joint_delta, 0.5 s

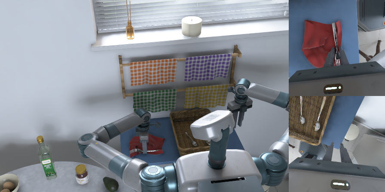R joints 94 52 -85 109 95 -97 43, 569 -291 152, -1 0 -100, 25 -97 0, 26. L joints 77 45 -83 106 81 -91 -32, 584 239 16, -1 0 -100, -100 5 1, 19. Torso joints 610. Base. Camera -752 311 1364, 81 -5 -58, -10 -99 -5

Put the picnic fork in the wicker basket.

R500499500499500500500500 L497499499498498501499497 B500500500
